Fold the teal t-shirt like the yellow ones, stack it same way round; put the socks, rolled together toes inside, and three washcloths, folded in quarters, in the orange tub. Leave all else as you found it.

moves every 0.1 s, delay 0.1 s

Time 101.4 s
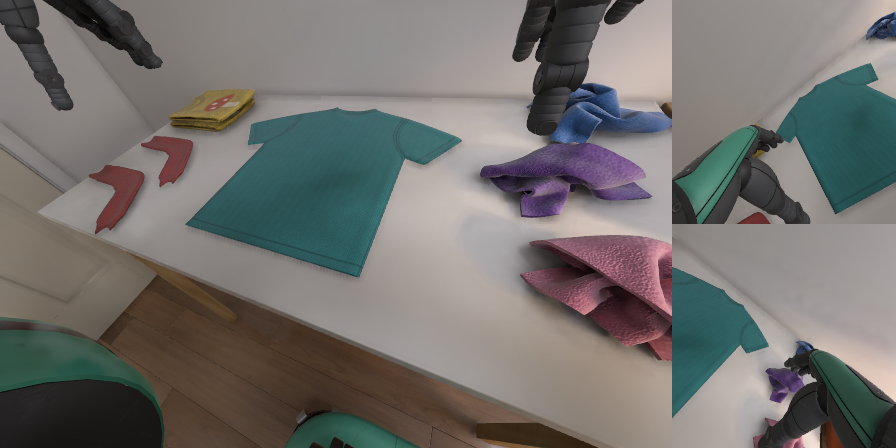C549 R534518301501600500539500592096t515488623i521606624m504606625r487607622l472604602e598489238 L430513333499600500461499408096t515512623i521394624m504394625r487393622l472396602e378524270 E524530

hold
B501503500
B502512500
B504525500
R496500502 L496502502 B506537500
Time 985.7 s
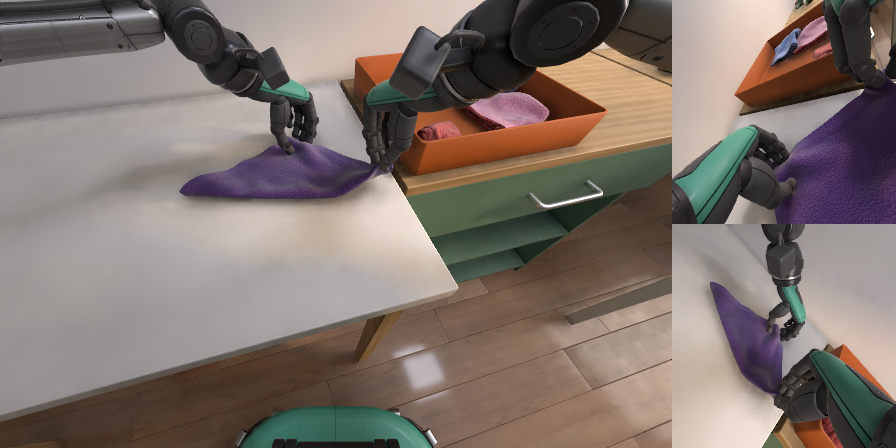C554 R516553324498600503442496581000t515539624i517556625m504552626r487548622l473550609e609523271 L482564350500600500436500423028t515472624i521428625m504430625r488432621l472430609e401512278 E500532

Lt501498500i500501500m500501500
Lt501487497i500507499m500504499
Lt503475492i500513497m500507498
Lt504469487i500517495m501509497r500501500l500501500
Lt503475489i500515496m501509498r500502500l500502500
Lr500503500l500503500
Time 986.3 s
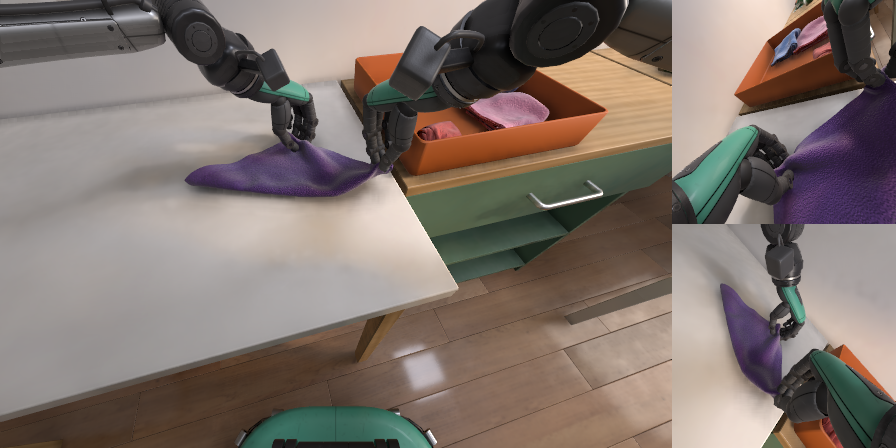C554 R516553324498600503442496581000t515539624i517556625m504552626r487548622l473550609e609523271 L482565350500600500436500423011t516460621i521434624m504434624r488434621l472432609e401512278 E500532

Li499513496m500508498
Lt501480490i499515495m500509498r500503500l501503500
L500503499t501479490r500503500l501503500
hold
L499503500t502478489i500516495m500509497r500502500l500502500
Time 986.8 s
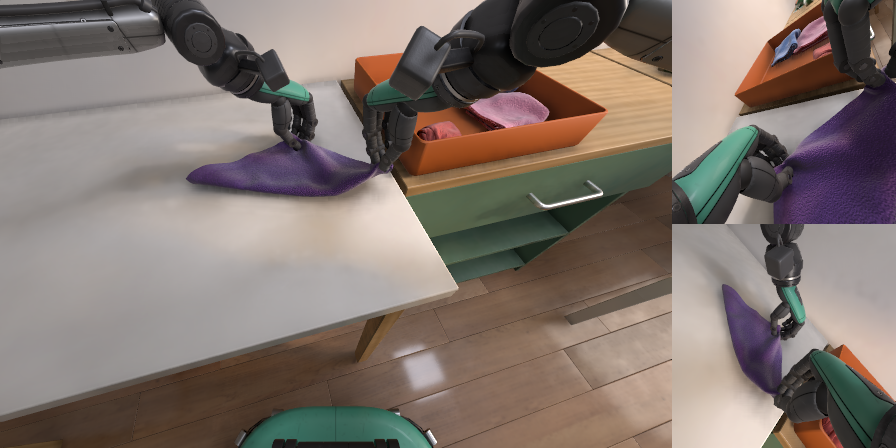C554 R516553324498600503442496581000t515539624i517556625m504552626r487548622l473550609e609523271 L483565350500600501436501423005t517457621i521436624m504437624r488438621l473436609e401512278 E500532

hold
Ll500501500
Lm500510497r500501500l500501500
hold
Lr500501500l500501500
Lt502477488i499517494r500501500
hold
hold
Lr500501500
Ll500501500
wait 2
L499496499500500500500
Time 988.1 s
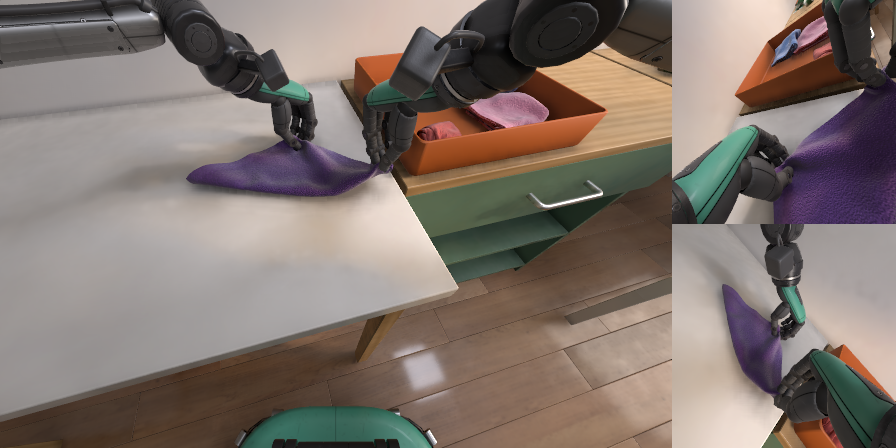C554 R516553324498600503442496581000t515539624i517556625m504552626r487548622l473550609e609523271 L482565351500600501436501423005t518456621i521436625m503437625r488441622l473440609e401512278 E500532

L498492497500499499500
L497487496501499499500m501510496
L497483496501499499500
L497481496501499499500
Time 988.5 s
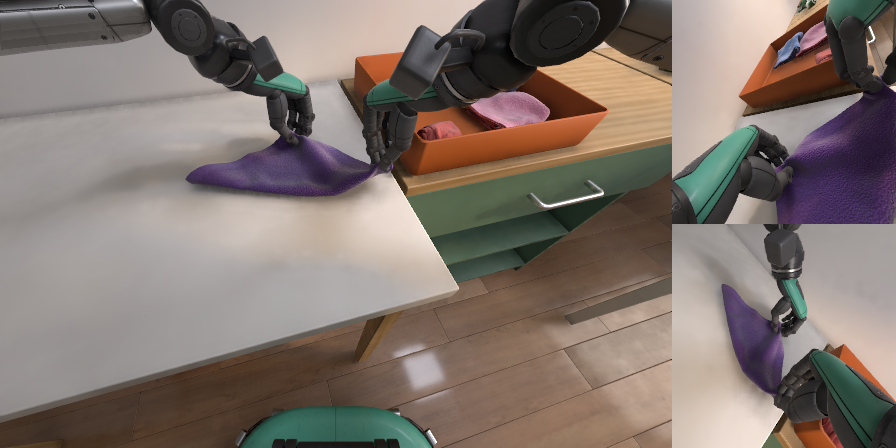C554 R516553324498600503442496581000t515539624i517556625m504552626r487548622l473550609e609523271 L482561349501600501437502423004t518456621i521436625m504438625r488441622l473440609e400511277 E500532

L497482496501499499500
L497484497501499499500
L498487497501499499500
L499492498
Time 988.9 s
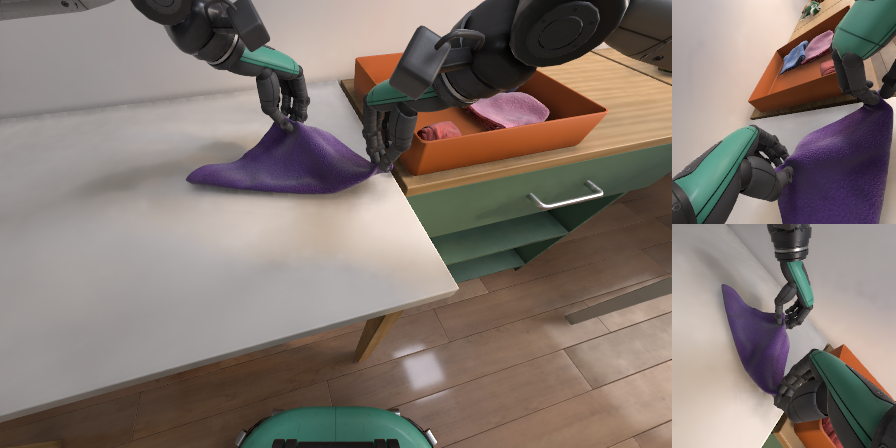C554 R516553324498600503442496581000t515539624i517556625m504552626r487548622l473550609e609523271 L481554348503600503438504422004t518456621i521436625m504438625r488441622l473440609e398508275 E500532

hold
hold
hold
R500499500 L499499499
R499493500 L497495496
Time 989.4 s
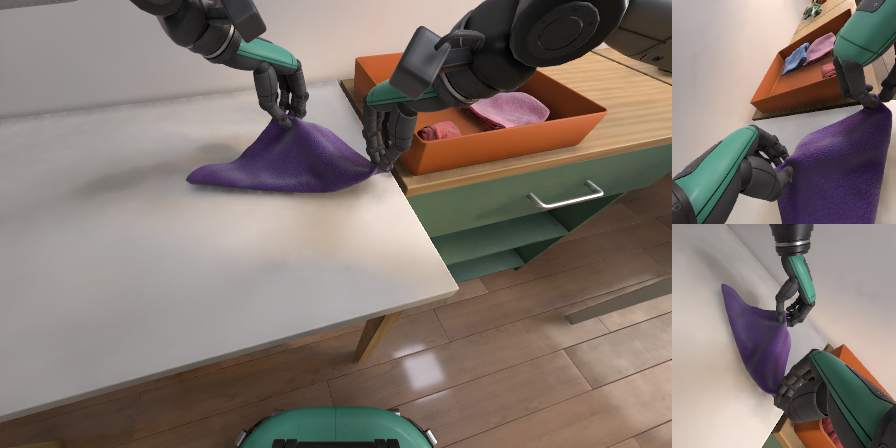C554 R516553324498600503442496581000t515539624i517556625m504552626r487548622l473550609e609523271 L480552348503600503438504421004t518456621i521436625m504438625r488441622l473440609e397508274 E500532

R498487500500499500500 L494489492501499499500
R496484499 L491486489501498499500
R495483499501499501500 L490485487500497500500
R495483501501499501500 L489486487500497500500
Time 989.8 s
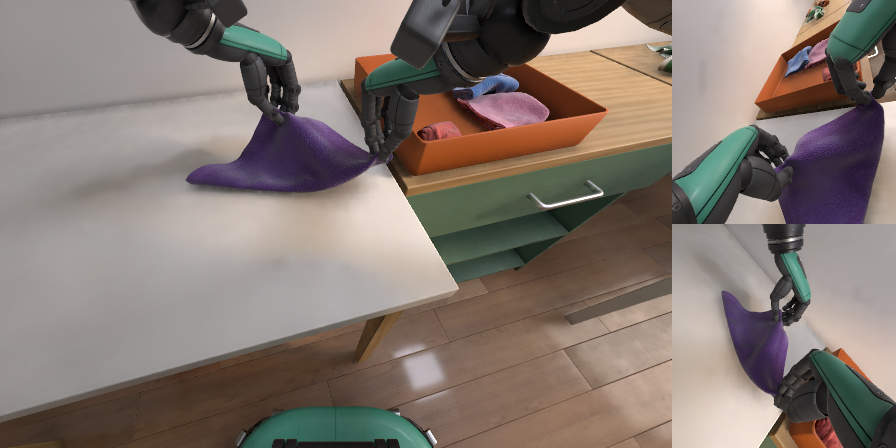C554 R515548324497600503441496581000t515539624i517556625m504552626r487548622l473550609e608521272 L477548344504600504440506420004t518456621i521436625m504438625r488441622l473440609e395507271 E500532

R494484501 L488486487500497500500t502477488e488501487
R491485501501499500500 L486487486500497500500e488503487
R490486501501498500500 L484489487500497500500
R488489501 L482492489501497500500r500501500
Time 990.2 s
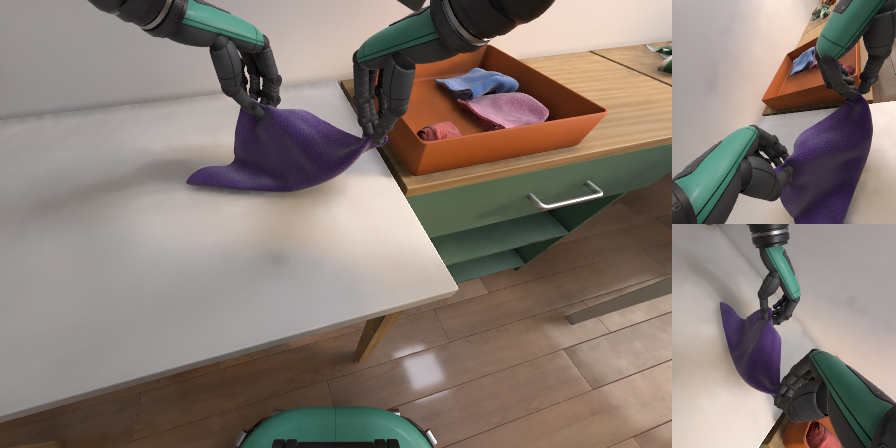C554 R513542324497600504440494580000t515539624i517556625m504552626r487548622l473550609e606519274 L473543339504600505443506418004t517456621i521436625m504437625r488441622l473440609e390507265 E500532

R487492502501499501500 L481494490500497500500
R485495502501498501500 L479497492500495500500
R483499502 L478501493500493500500
R479503502500498500500 L475505494499492500500
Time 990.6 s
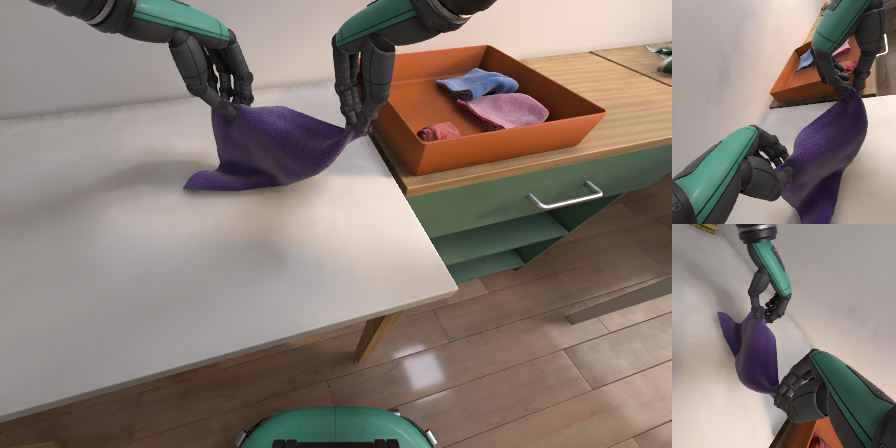C554 R506539325496600505437493578000t515539624i517556625m504552626r487548622l473550609e601517278 L463540335503600506449507414004t517456621i521436625m504437625r488442622l473440609e384508259 E500532

R476506502500498499500e483497512 L473509494499491500500
R475509503500498499500e481497512 L474512495499490500500i499517494
R475510504500498500500 L477513495499490501500
R480511507499498500500 L481514498499491501500
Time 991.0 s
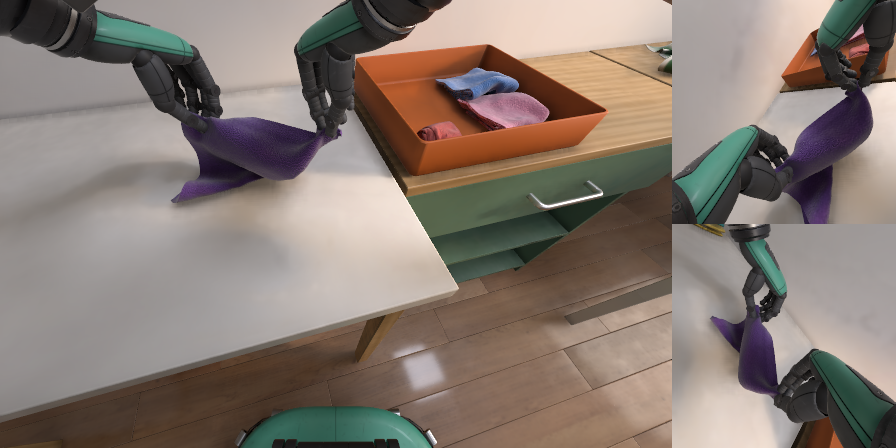C554 R496542327496600505435494576000t515539624i516556625m504552626r487548622l473550609e594516283 L452545332503600505462506408004t517456621i521436625m504437625r488442622l473440609e380512251 E500532

R484513509 L485516501499492501500
R487514510500501500500 L489517506499493501500
R489515511500502499500 L490518510499493501500i500517494
R491514513500502499500 L492517513499493500500
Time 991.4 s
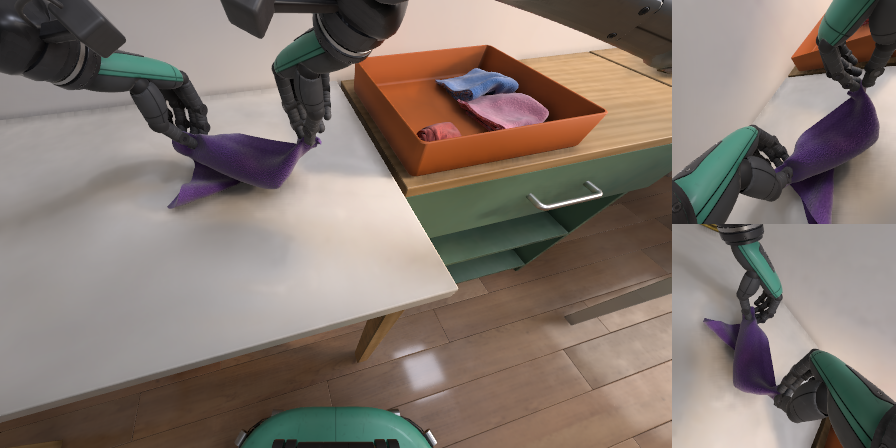C554 R489548331497600503435495576000t515539624i516556625m504552626r487548622l473550609e587518287 L446552334501600504473504404004t516456621i520437625m504437625r488442622l473440609e378514248 E500532

R493513513500502500500 L493517513499494500500m500511496
R495511511500502500500 L495515513499495500500t503476488e502503508
R497508509500502500500e493500503 L497514511499496501500l500501500e503504509
R497506508500503500500 L498512509i499517494r500501500
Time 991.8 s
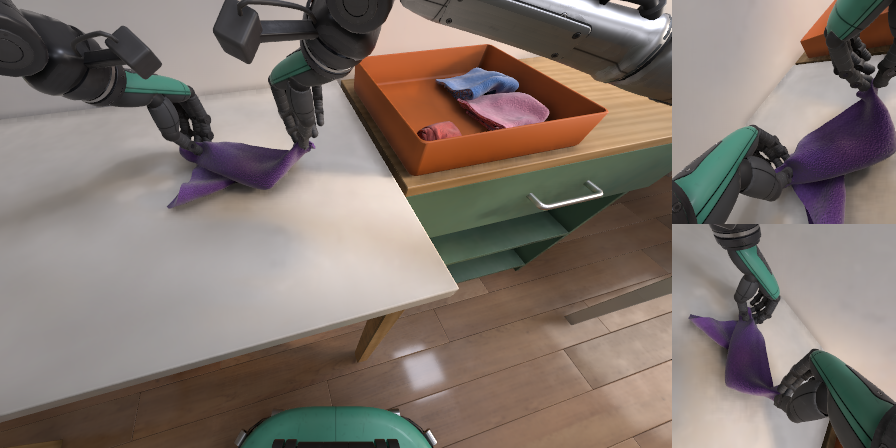C554 R486553336498600503437496577000t515539624i517556625m504552626r487548622l473550609e583520289 L443559339501600502481503402004t516456621i521437625m504437625r488442622l473440609e379514251 E500532

R498503507 L499509507500498500500t503475487m501512496
R499503504 L499506504
Li499518494r500501500
Ll500501500
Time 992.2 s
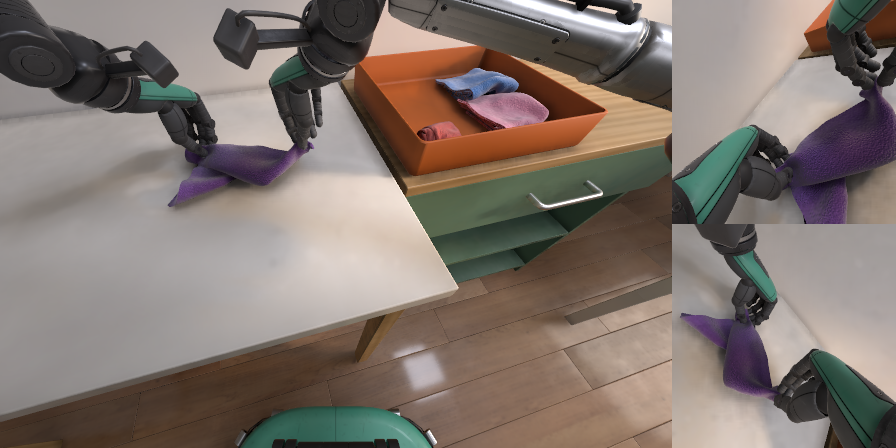C554 R485554338498600503439496579000t515539624i517556625m504552626r487548622l473550609e581520290 L442562342501600502483502401004t516456622i522437625m504438626r488442622l472441609e380515254 E500532

Li498518493
Li498517493r500501500
Lt501486493i499510496m500505497r500496500l499495501
L500501501t500509501i500496499m500494499r500491500l500489501
L500500501t499525502i500486500m500487499r500481500l500485501
L500499501t499528503i500485501m500486500l500488500
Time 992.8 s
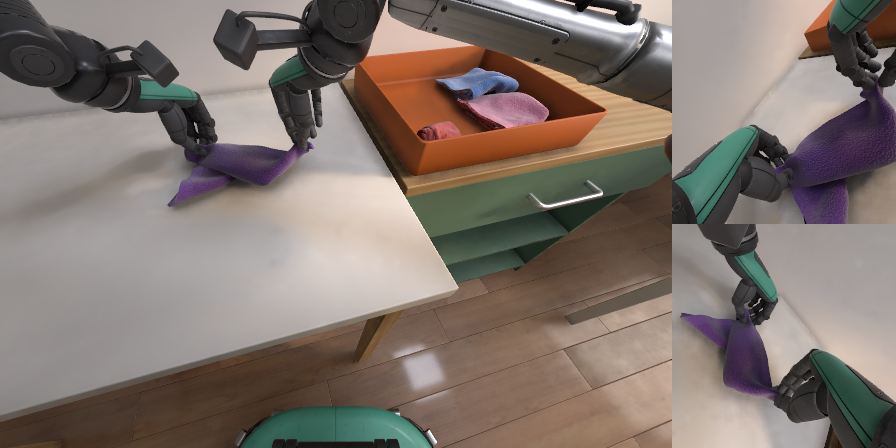C554 R485554338498600503439496579000t515539624i517556625m504552626r487548622l473550609e581520290 L442562342501600502483502401007t516458622i521437625m504436626r487439622l472437610e380515254 E500532

Lt499527502i500487501m500489500l501490499
L500498500t500518500i500496500m500495500r500496499l500493499
L500497501t500507500m500499500
L500497501t500497500
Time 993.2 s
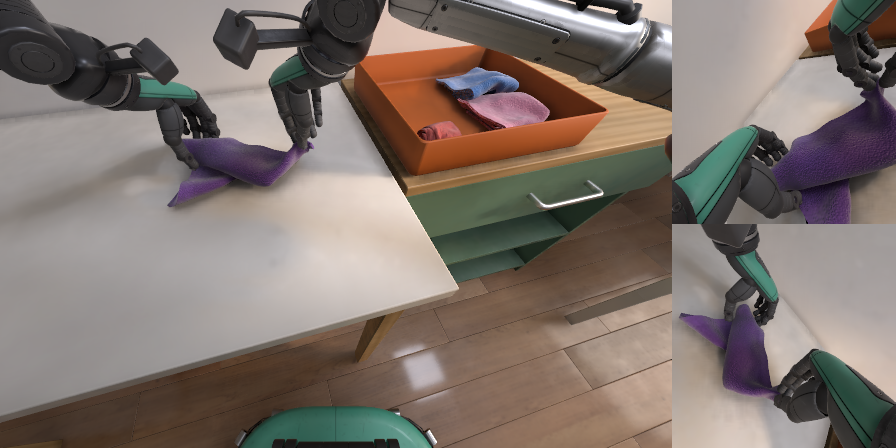C554 R485554338498600503439496579000t515539624i517556625m504552626r487548622l473550609e581520290 L442561343501600502483502401053t515490624i521422626m504422625r487423622l472422609e380515254 E500532

L501498500t500493500i500501500m500501500r500499500l500499500
L501498500t500494500
hold
L500499500t500496500i500502500m500501500r500504500l500504500
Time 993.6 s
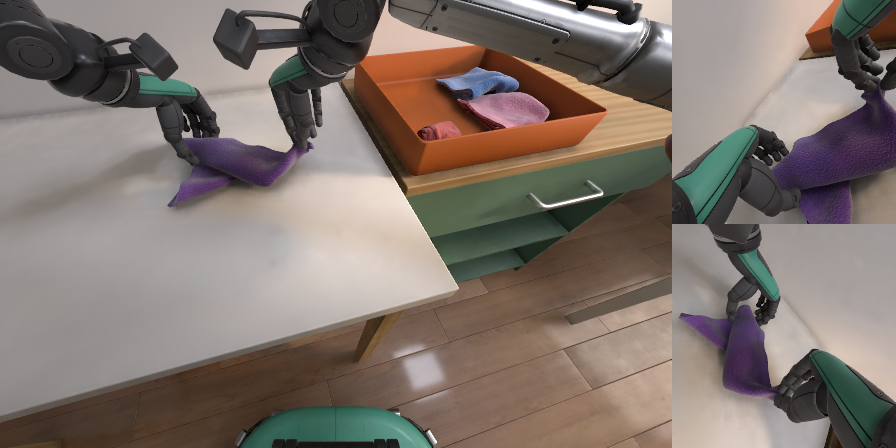C554 R485554338498600503439496579000t515539624i517556625m504552626r487548622l473550609e581520290 L443560343501600502483502401048t515485624i521423625m504422625r487422621l472420609e380515254 E500532

Lt500492500i500504500m500503500r500506500l500506500
Lt500494500r500506500
Li500503500r500505500l500504500
Li500503500m500503500r500504500l500504500
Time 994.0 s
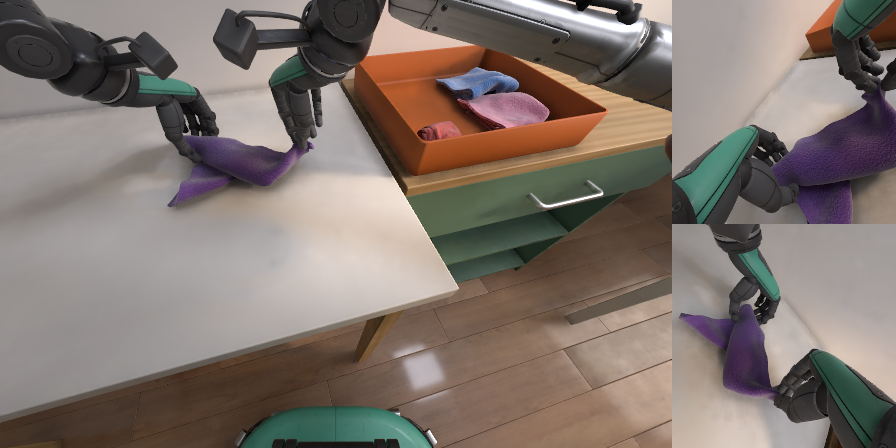C554 R485554338498600503439496579000t515539624i517556625m504552626r487548622l473550609e581520290 L443560343501600502483502401038t515478624i521426625m504425625r487428621l472426609e381515254 E500532

L500499500t500498500i500503500m500503500r500504500l500504500
L500495501500503500500t501487497i500508498m500506499l501504500
L500489501500506500500t502475493i500514497m500508498r500503500
L500484502500509500500t503472491i499515496m500509498r500503500l500503500
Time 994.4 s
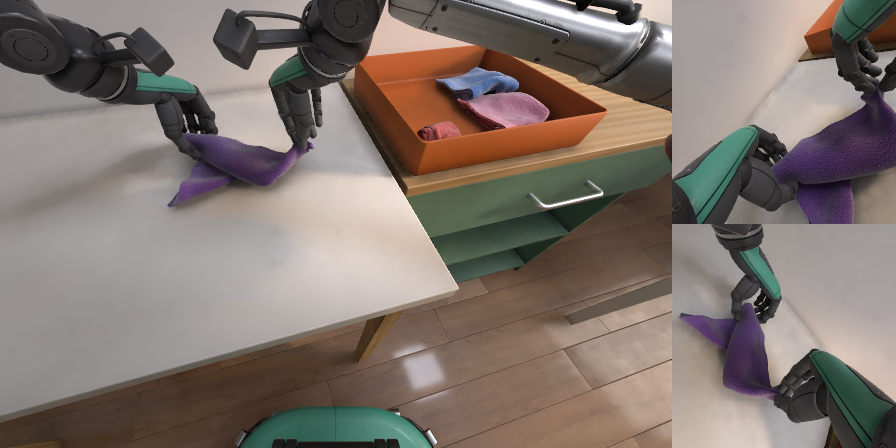C554 R485554338498600503439496579000t515539624i517556625m504552626r487548622l473550609e581520290 L443559343501600502480502402026t516472623i521432624m504430625r487432621l472431609e381514254 E500532

L499482503500511501500t502483494m500507498r500504500l500504500
L499484503500512501500t500493498i500507499m500504500r500504500l500505500
L499488503500513500500t499499501i500505500r500504500
L499491504500514500500t499503501i500503500m500501501r500503500l500503500
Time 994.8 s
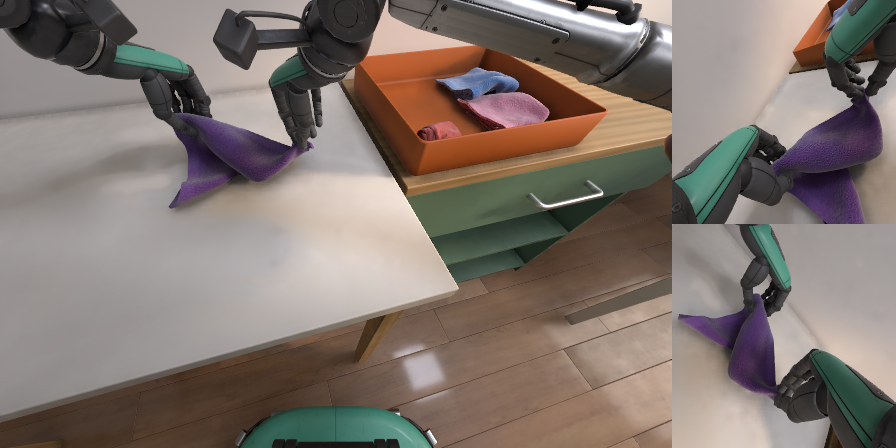C554 R485554338498600503439496579000t515539624i517556625m504552626r487548622l473550609e581520290 L442552344500600501464501407009t517461621i521437624m504436624r487437621l472435609e381513254 E500532

L499493504500515500500t499503502i500503500m500501501r500503500l500503500
L498494504500516500500t499503501r500503500l500503500
L498495504500516500500t499503501i500502500
L498495504500516500500m500501500r500502500l500502500
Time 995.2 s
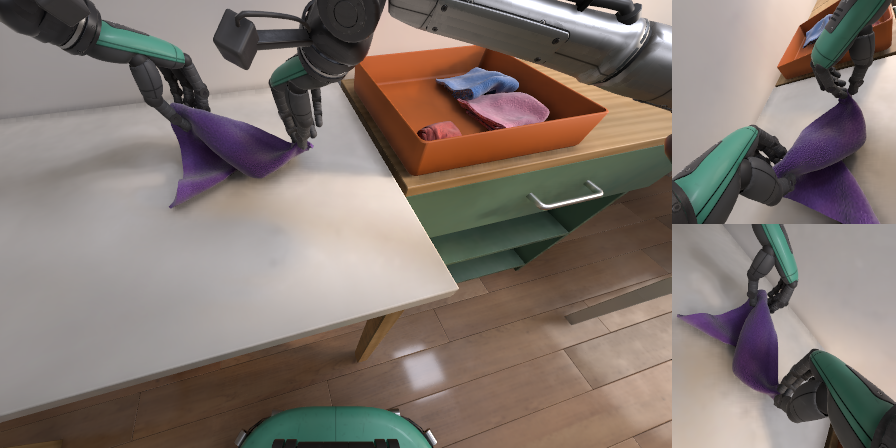C554 R485554338498600503439496579000t515539624i517556625m504552626r487548622l473550609e581520290 L442550346500600501444501417014t516466623i521438625m504437625r487441621l472439609e382513256 E500532

L498495505500516500500i500501500
L498496505500516500500t499501500r500501500
L498497505500516501500e506505510
L498497505500515501500
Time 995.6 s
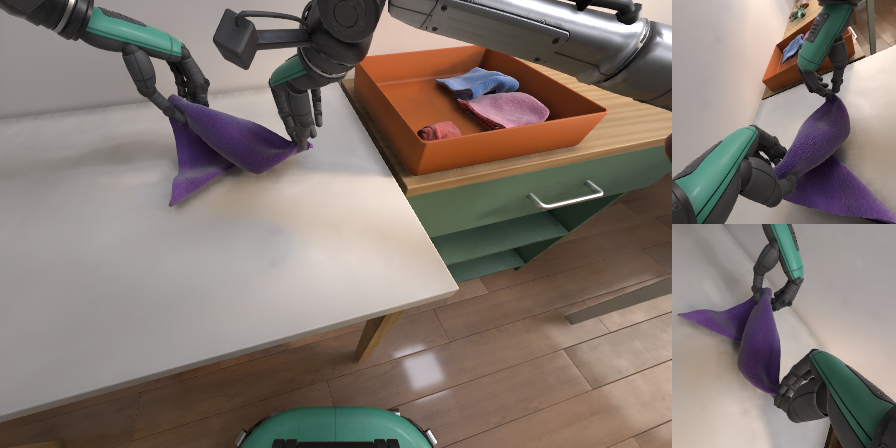C554 R485554338498600503439496579000t515539624i517556625m504552626r487548622l473550609e581520290 L441548348501600500427501431016t516468624i521438625m504438625r487442621l472440609e384513259 E500532

L498499505500514500500
L498498505500513500500t499500500i501500500
L498499504500512501500e508493509
L498499503500510501500
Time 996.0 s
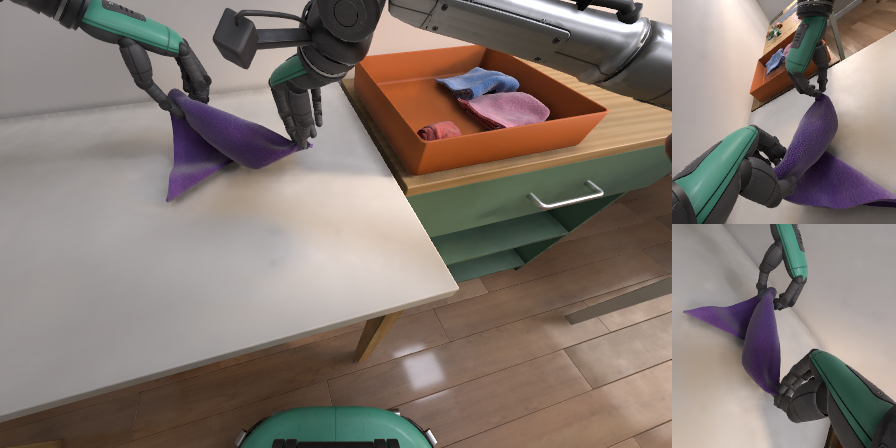C554 R485554338498600503439496579000t515539624i517556625m504552626r487548622l473550609e581520290 L440547350500600500413500450017t515469624i521437625m504438625r487442621l472441609e387514264 E500532

L498498503500509500500i499501500
hold
L500500501500502500500t500501500
hold
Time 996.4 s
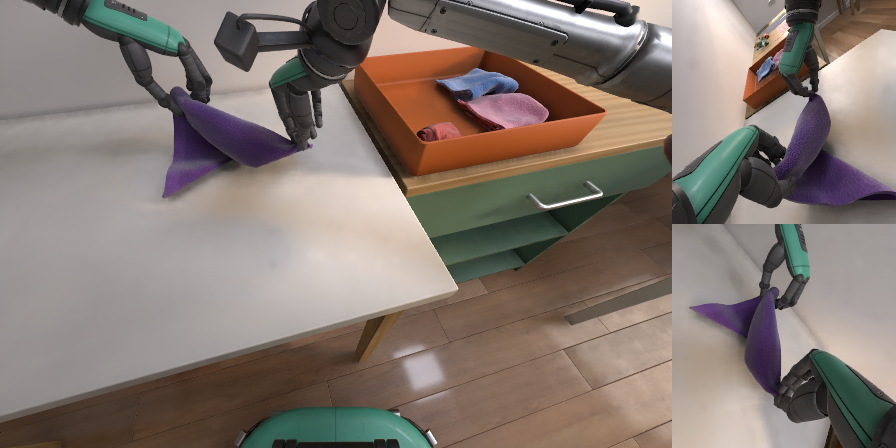C554 R485555338498600503439496579000t515539624i517556625m504552626r487548622l473550609e581520290 L440547352500600500408500460017t515469624i521437626m504438625r487442621l472441609e389512267 E500532

L500499499
hold
hold
L500500499500497500500
L500500498500493500500
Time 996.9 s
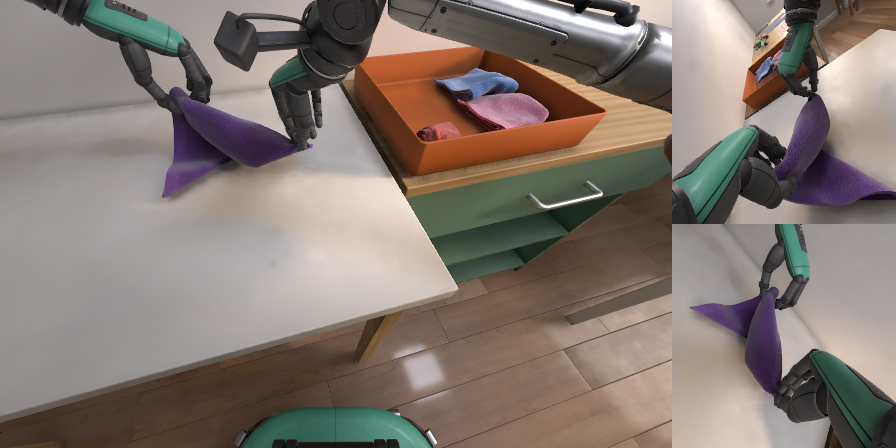C554 R485555338498600503439496579000t515539624i517556625m504552626r487548622l473550609e581521290 L440547351500600500408500460018t515471624i521437626m504438625r487442621l472441609e389512267 E500532

L500500496500491500500
L500499496500490500500
L501500496501488499500
L501501496501487499500
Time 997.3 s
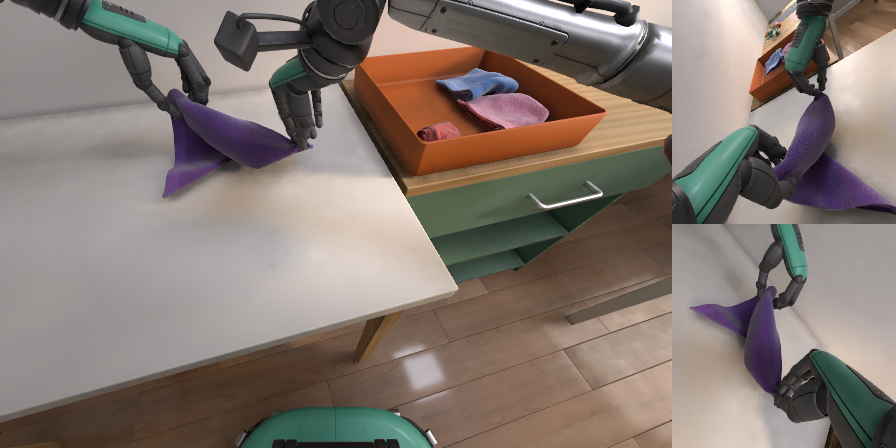C554 R485555338498600503439496579000t515539624i517556625m504552626r487548622l473550609e581521290 L440547350500600500414500449018t515471624i521437626m504438625r487442621l472441609e387512264 E500532

L501501495500487499500
L501502495500486500500
L501503495500485500500
L502503495500485500500
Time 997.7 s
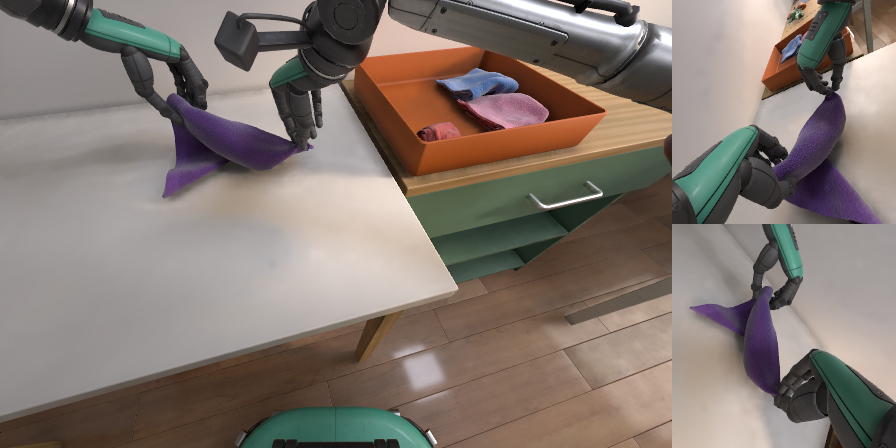C554 R485555338498600503439496579000t515539624i517556625m504552626r487548622l473550609e581521290 L440549348500600501428501431018t515471624i521437626m504438625r487442621l472441609e384512259 E500532

L502504494500485499500
L501504494500485499500
L501504495500484500500
L501505495500484500500
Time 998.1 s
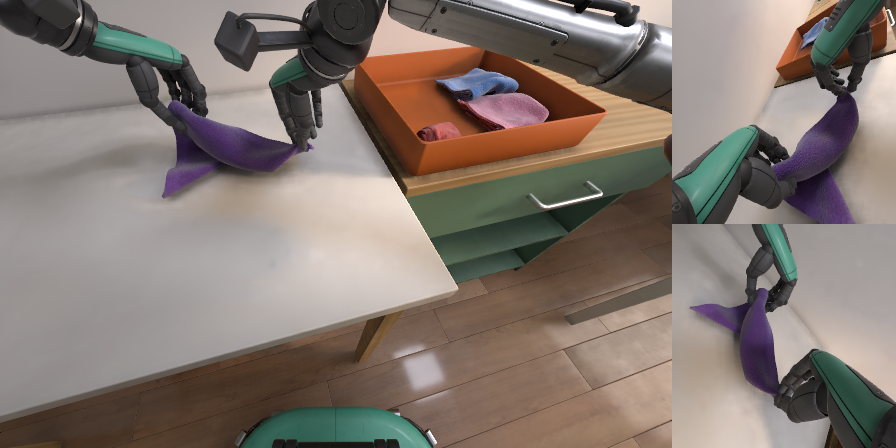C554 R485555338498600503439496579000t515539624i517556625m504552626r487548622l473550609e581521290 L441550347501600501443502418018t515471624i521437626m504438625r487442621l472441609e382511255 E500532

L502506495500485500500
L502508495500486500500
L501510495500487500500e498504498
L501512495500487500500
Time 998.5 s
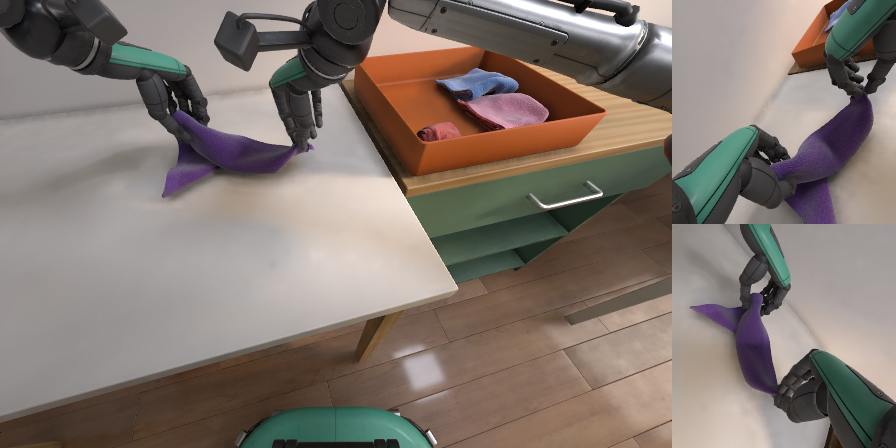C554 R485555338498600503439496579000t515539624i517556625m504552626r487548622l473550609e581520290 L441554344501600502466502406018t515471624i521437626m504438625r487442621l472441609e381511253 E500532

L501512496500488500500
L502510496500489500500
L501510496499490500500
L501509497499492500500
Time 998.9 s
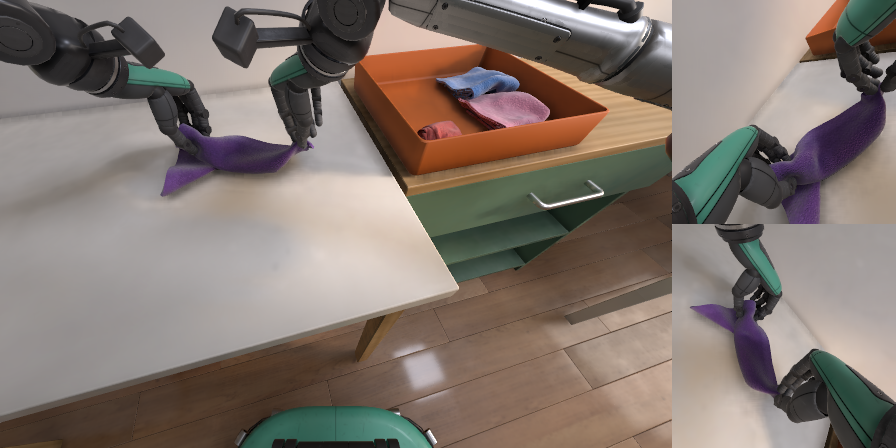C554 R485554338498600503439496579000t515539624i517556625m504552626r487548622l473550609e581520290 L442558343501600502483502401018t515471624i521438626m504438625r487442621l472441609e381511253 E500532

L501505498500496500500
hold
hold
Li501500500m500499500
Lt500507501i501492501m500491501r500491502l499492502
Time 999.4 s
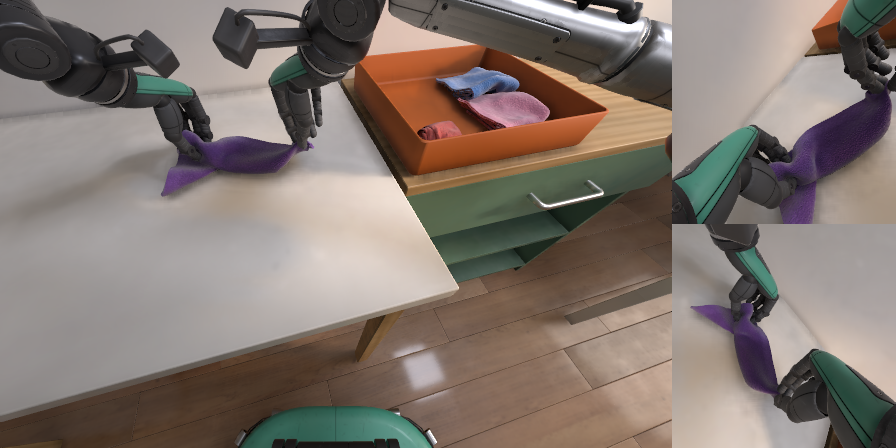C554 R485554338498600503439496579000t515539624i517556625m504552626r487548622l473550609e581520290 L442560342500600502489502401018t515471624i521438625m504438625r487442621l472441609e381511253 E500532

Lt500522502i500477502m500479502r500477503l498477501
Lt500530501i500468500m500474501r500464500l499470498
L500499500t500525499i500474498m500475499r500473499l502476497
Li500486498m500484499r500484498l501485496
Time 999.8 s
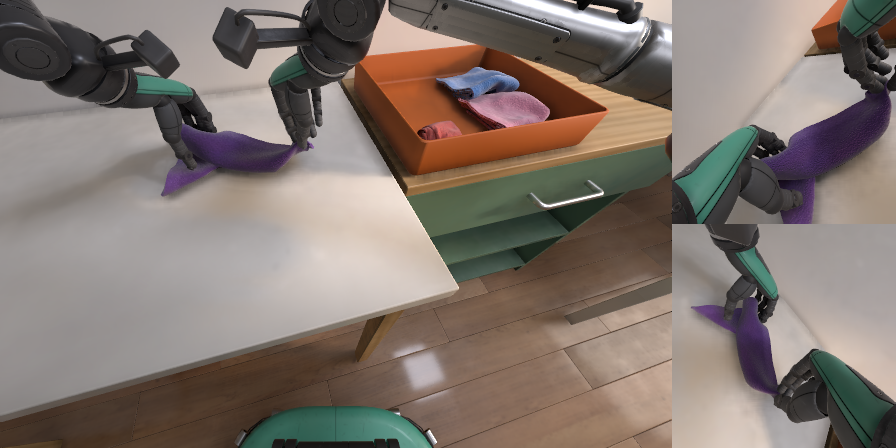C554 R485554338498600503439496579000t515539624i517556625m504552626r487548622l473550609e581520290 L442560342500600502488502401065t515494626i521412627m504415627r487415624l471415610e381511253 E500532

Lt500506499m500492499r500492499l502494498
L500499500500499500500l500494498
Ll500497499
Ll500498499
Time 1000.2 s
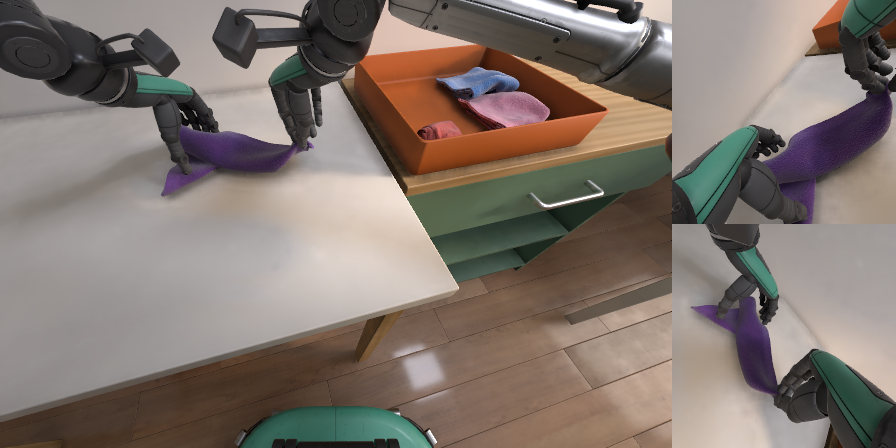C554 R485554338498600503439496579000t515539624i517556625m504552626r487548622l473550609e581520290 L442560342500600502489502401085t515503624i521403625m504404625r487403622l472403606e381511253 E500532

L500499499
hold
L500498500
L500498500
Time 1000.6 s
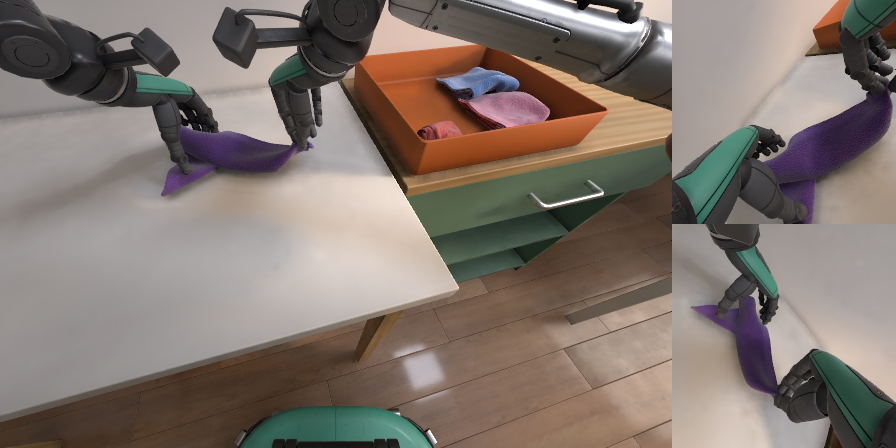C554 R485554338498600503439496579000t515539624i517556625m504552626r487548622l473550609e581520290 L442560342500600502489502401085t515504624i521403625m504403625r487402622l473405607e381511253 E500532

hold
L500498499
L500496499
L500495500
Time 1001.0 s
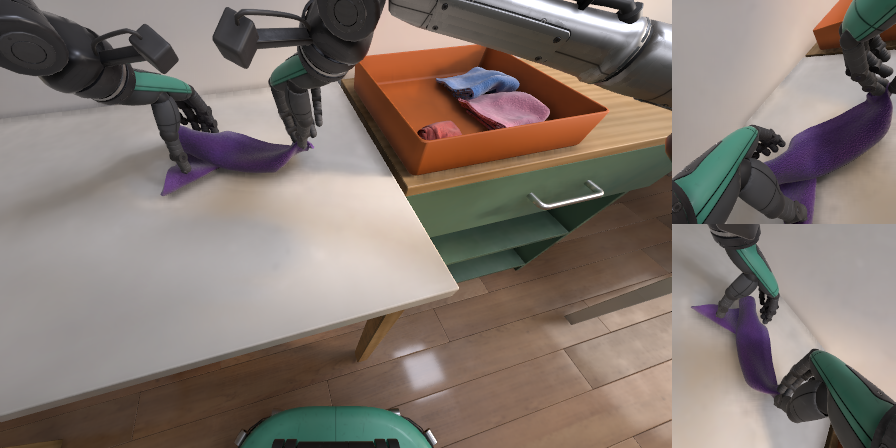C554 R485554338498600503439496579000t515539624i517556625m504552626r487548622l473550609e581520290 L442559342500600502489502401085t515504624i521403625m504403625r487402622l473405607e381511253 E500532

L500496500
L500496500
L500496500
L500496500
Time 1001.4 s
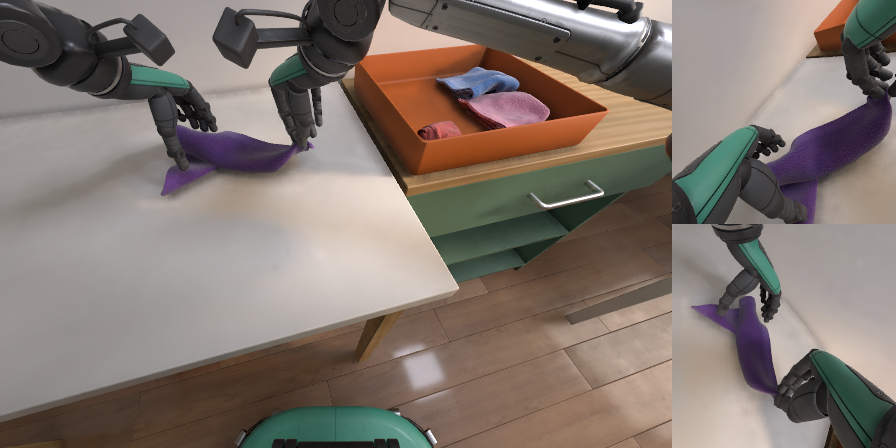C554 R485554338498600503439496579000t515539624i517556625m504552626r487548622l473550609e581520290 L442557342500600502489502401085t515504624i521403625m504403625r487402622l473405607e381511253 E500532

L500496499
hold
hold
hold
L500491501500501500500
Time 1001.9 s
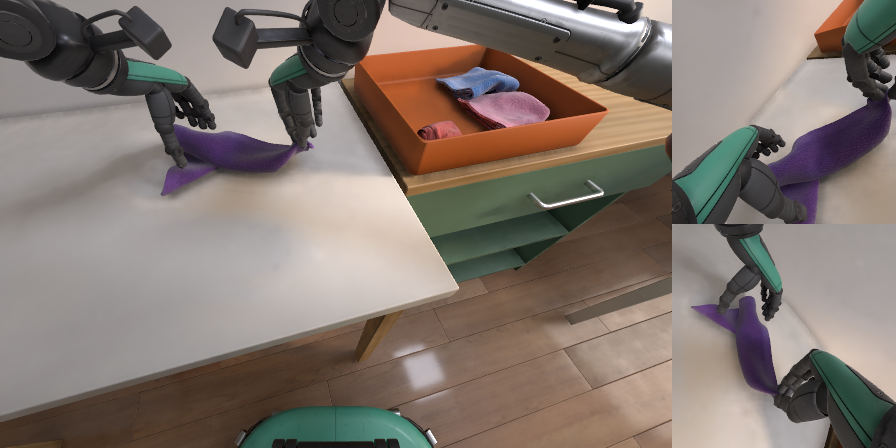C554 R485554338498600503439496579000t515539624i517556625m504552626r487548622l473550609e581520290 L442556342500600502489502401085t515504624i521403625m504403625r487402622l473405607e381510253 E500532

L499482501500502500500
L498477501500503501500
L496477500500505501500
L494478501500510500500
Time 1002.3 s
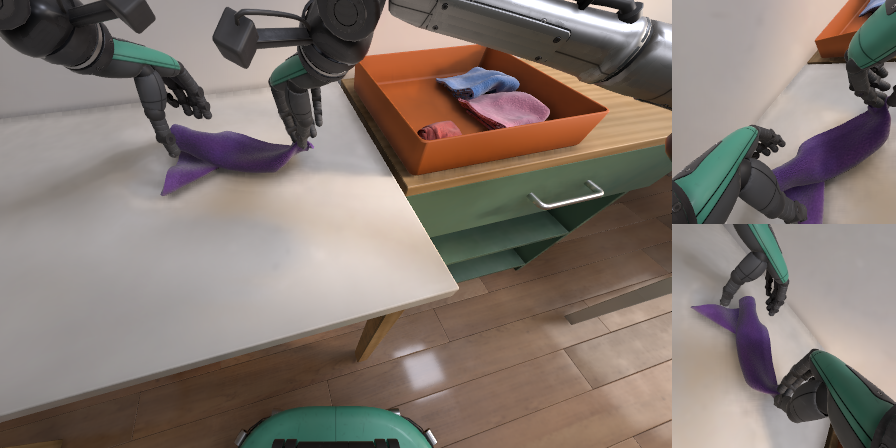C554 R485554338498600503439496579000t515539624i517556625m504552626r487548622l473550609e581520290 L441550342500600502487502401085t515504624i521403625m504403625r487402622l473405607e381509253 E500532

L490480500500514500500
L486484500499515500500
L484487499499514500500
L485491499500512500500
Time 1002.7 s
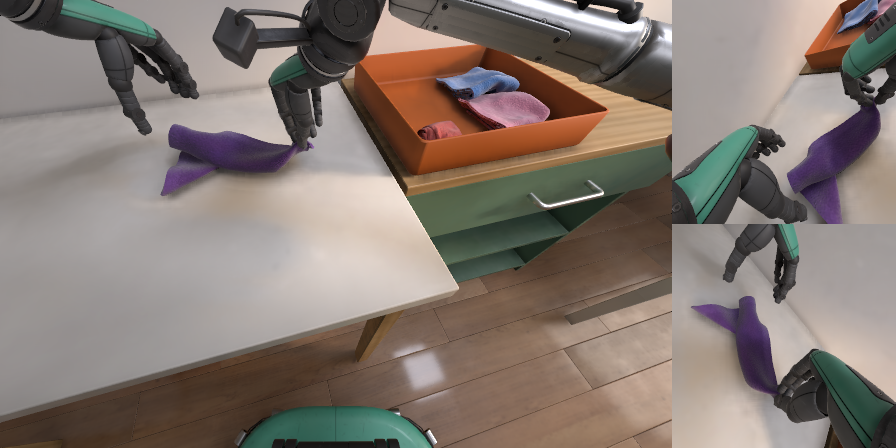C554 R485554338498600503439496579000t515539624i517556625m504552626r487548622l473550609e581520290 L437542342500600501469501405085t515504624i521403625m504403625r487402622l473405607e380508251 E500532

L486495498500510500500
L491498499
L497499500500502501500
hold
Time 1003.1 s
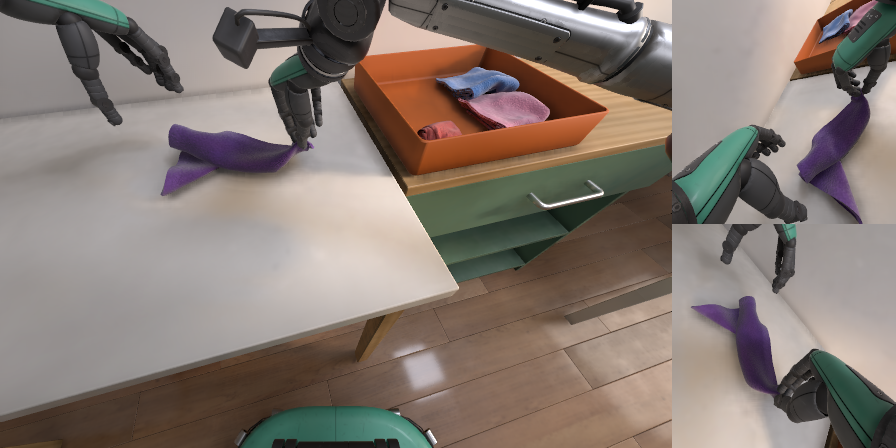C554 R485554338498600503439496579000t515539624i517556625m504552626r487548622l473550609e581520290 L432539342500600500455500410085t515504624i521403625m504403625r487402622l473405607e379510249 E500532

hold
R497494500501498499500 L497498497500500499500t500497500i500502500m500503500r500502500l500504502
R494488500502494498500 L493497494501501499500t500492500i500508500m500508500r500507500l500509502
R493484500503492498500 L490496492502502499500t500488500i500512500m500512500r500511500l500512502
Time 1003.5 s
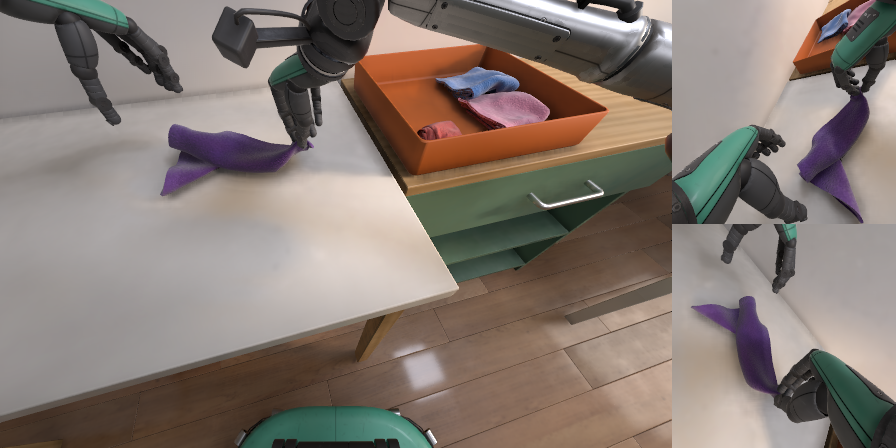C554 R485553338498600503438496578000t515539624i517556625m504552626r487548622l473550609e580520290 L431539341500600500455500411084t515503624i521403626m504404625r487403622l473406607e379510249 E500532

R493483501504491498500 L489496491502502499500t500489500i500511500m500512500r500511500l500506501
R492481501504490497500 L488496491502502499500i500505500m500506500l499502500
R492480501504489497500 L488495491502502498500t500491500i500504500r500507500l500501500
R492479500504489497500 L488495491502503498500t500499500i500502500m500502500r500501500l500501500
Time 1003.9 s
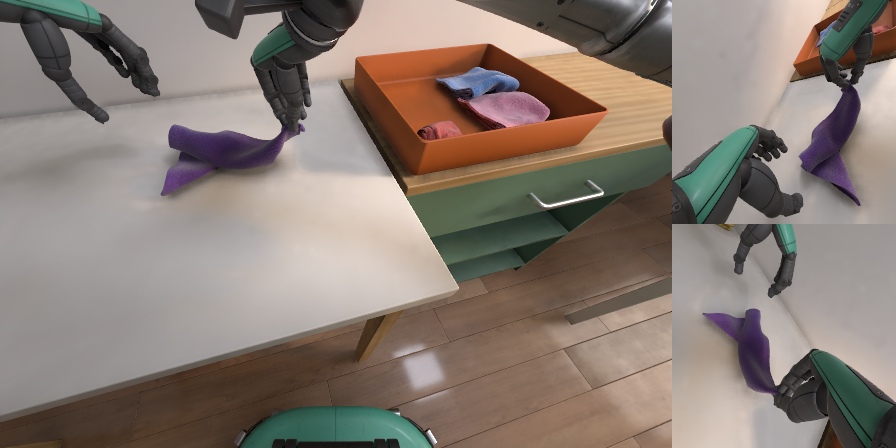C554 R482546339501600509428495569000t515539624i516556625m504552626r487548622l473550609e577517291 L427538338501600503452503412059t515491624i521416626m504417625r487415622l473416610e376513244 E500532

R493478501505488497500e490488501 L488496491502503499500t500497500i500505500m500504500r500504500l500502500
R493478501506487496500 L488496490503503498500t501490499i500506499m500504499l500501500
R495477500507487496500 L489496490503503498500t500499500i500502500m500502500
R496478500508488497500 L489496490503503498500t500494500i500504500m500502500
